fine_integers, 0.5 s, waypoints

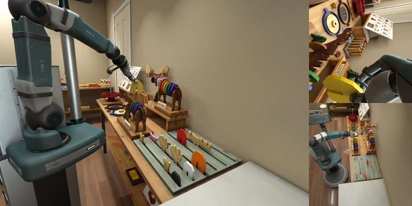R 41 517 1136, 46 47 -75, -72 70 -1, 4, tips 15 35 124, 24 54 125, 6 55 126. Base. Camera 665 -209 1254, -53 81 -26, 83 55 3
4063,51738,113589,-9565,22574,3516,447,1479,3503,12414,2408,5444,12512,645,5456,12573,0,0,0

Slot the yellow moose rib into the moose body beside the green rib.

3994,51754,113589,-9516,22556,3483,0,1571,4578,12101,2308,5012,12371,599,4986,12329,6322,701,2248
